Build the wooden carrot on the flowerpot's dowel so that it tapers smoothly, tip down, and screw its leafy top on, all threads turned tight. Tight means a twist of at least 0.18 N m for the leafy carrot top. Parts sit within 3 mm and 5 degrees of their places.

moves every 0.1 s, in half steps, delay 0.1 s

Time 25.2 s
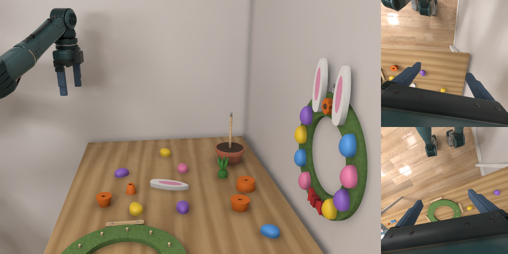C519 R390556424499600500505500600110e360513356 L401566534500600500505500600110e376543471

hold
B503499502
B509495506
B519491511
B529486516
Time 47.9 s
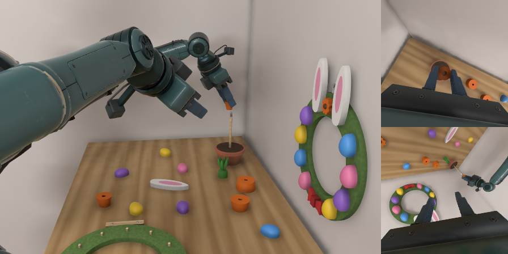C519 R498545419540554574435460565051e452522307 L530577531548586517534499406029e431549521

L501518502
L500516500
L500510500
L500506500
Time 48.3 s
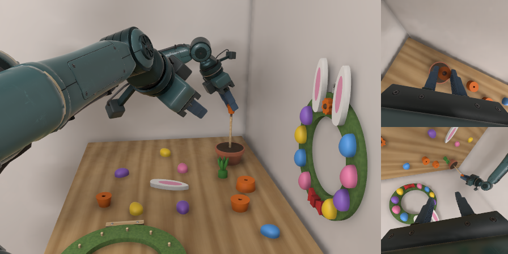C519 R497545419540554574435460565051e452522307 L530580532548586517535499406029e431550521

hold
hold
hold
L500506500
L500516500
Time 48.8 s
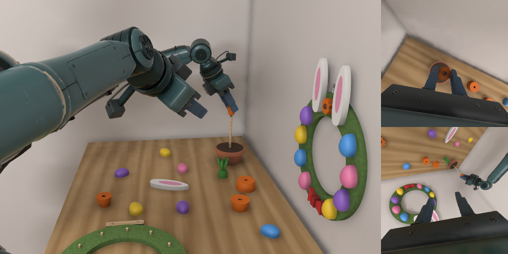C519 R497545419540554574435460565051e452522307 L530581532548586517535499406029e431551521

L500532500
L500544500
L500554500
L499556498
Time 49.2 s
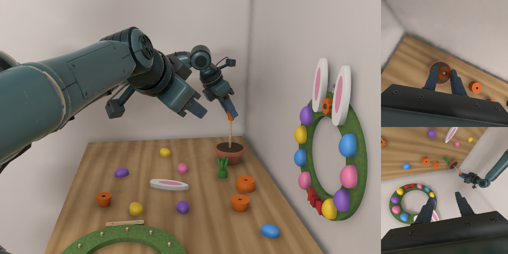C519 R497545419540554574435460565051e452522307 L530588532548586517535499406029e430555521

L499558498
L500558500e498520501
L500558500
L499554498
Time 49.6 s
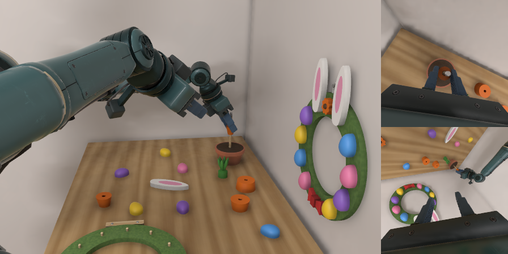C519 R497545419540554574435460565051e452522307 L530599532548586517535499406029e429559522

R500500500 L499544498
L501532497
L502518499
L502508499
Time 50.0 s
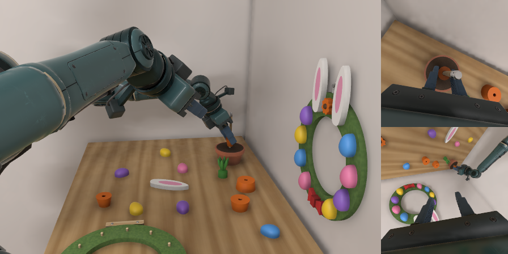C519 R497545419540554574435460565051e452522307 L530609532548586517535499406029e429563521

L499504498
hold
hold
L499504498499500503522
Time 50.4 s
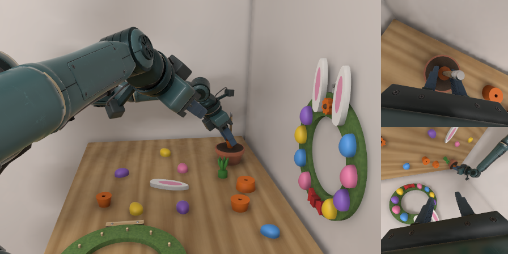C519 R497545419540554574435460565051e452522307 L530609532548586517535499406029e429564521

hold
hold
hold
L498496501
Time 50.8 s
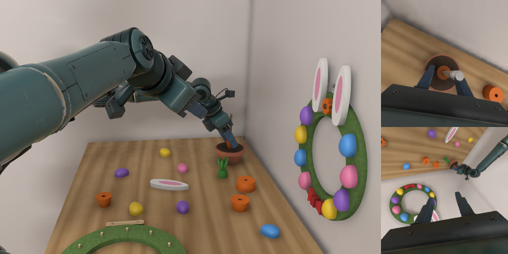C519 R498545419540554574435460565051e452522307 L530610531547587517535499406051e429564520

L489488497
L476474493
L455452484500498500500
L438436474494494501511
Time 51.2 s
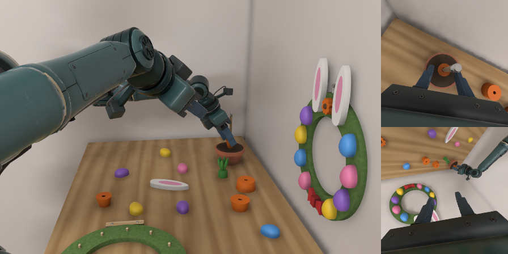C519 R498545419540554574435460565051e452522307 L526606530547587517535499406051e424563526

L432442466477472508500
L432454459460450515500
L437464450449434519500
L439466446442426522500
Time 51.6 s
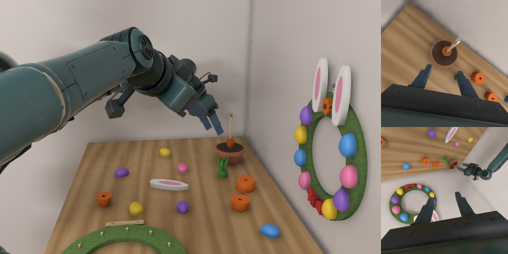C519 R498545419540554574435460565051e452522307 L512594522538592510558485420062e420561531

L439468446440424523500e494496506
L441468445442426522500
L442468447442424522500
L444472446443424521500
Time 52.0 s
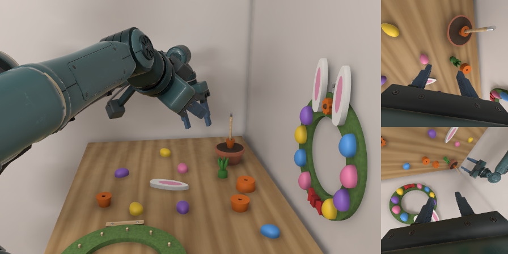C519 R497545419540554574435460565051e452522307 L500587511525596487592473472062e417562533

L444476446449422523500
L446482450455422526500
L446490450462420530500
L444498451465420532500
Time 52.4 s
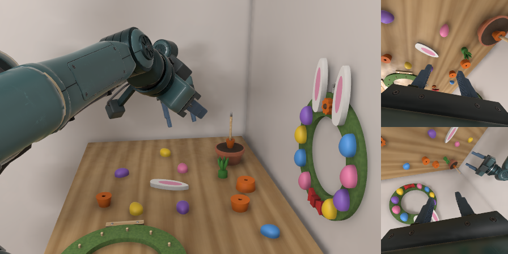C519 R497545419540554574435460565051e452522307 L489583502523592469595486527062e412566535

L444506455473424538500
L444514455475426543500e477512508
L443522453479428550500e483506507
L439530454482428555500e489512501
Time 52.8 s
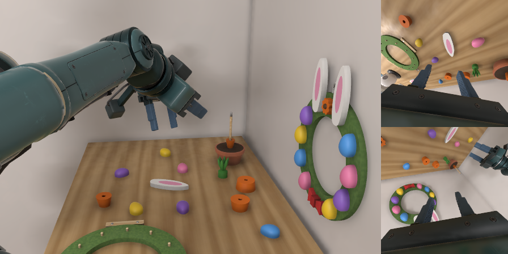C519 R498545419540554574435460565051e452522307 L476585491518590461558522578062e404570538

L438538456489430560500e495516496
L440544455492432566500
L440548455494434569500
L437552455497436570500
